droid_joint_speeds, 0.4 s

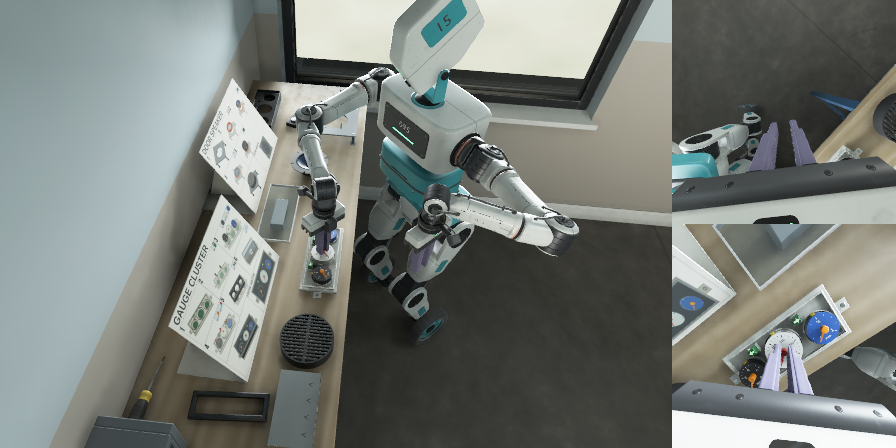R joints 88 -2 -90 67 -93 89 154, 485 66 51, 2 0 -100, -100 -9 -2, 12. L joints 116 78 -100 127 103 -99 -35, 333 330 154, 1 0 -100, 100 10 1, 23. Torso joints 351. Base. Camera 1000 842 1225, -39 -53 -75, -83 56 3

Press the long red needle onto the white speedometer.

[0.07, 0.02, 0.05, 0.05, 0.04, 0.06, 0.03, 0.95, 0.01, 0.01, 0.01, 0.02, 0.01, -0.01, 0.02, 0.82, -0.001, 0.000, 0.000, 0.000]
